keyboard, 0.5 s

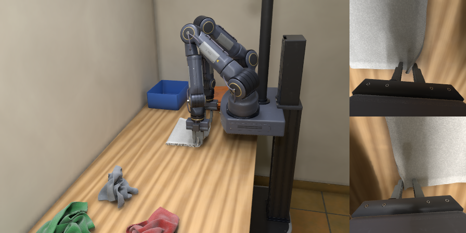R 153 782 1647, 0 100 0, -96 0 29, 26. L 79 782 1398, 0 100 0, 96 0 -29, 26. Base. Camera 809, -2 41 91, 100 5 0

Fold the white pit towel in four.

R> d3 r28 s1 L> d3 r29 s1
